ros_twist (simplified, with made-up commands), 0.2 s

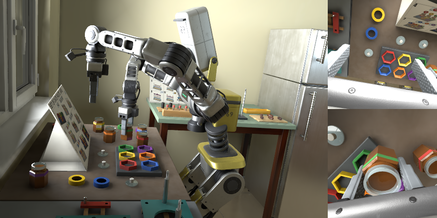R 349 -70 103, 0 -1 -100, -49 -87 1, 52. L 493 219 320, 0 0 -100, 0 -100 0, 110. Base. Camera 438 1290 544, -18 -96 -23, -98 16 10

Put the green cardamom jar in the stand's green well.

right_twist: {linear: {x: 0.004, y: 0.148, z: -0.037}, angular: {x: 0.00, y: 0.00, z: 0.00}}
right_gripper: {position: 0.040}
left_twist: {linear: {x: 0.000, y: 0.000, z: 0.000}, angular: {x: 0.00, y: 0.00, z: 0.00}}
left_gripper: {position: 0.110}
cmd_vel: {linear: {x: 0.000, y: 0.000}, angular: {z: 0.00}}
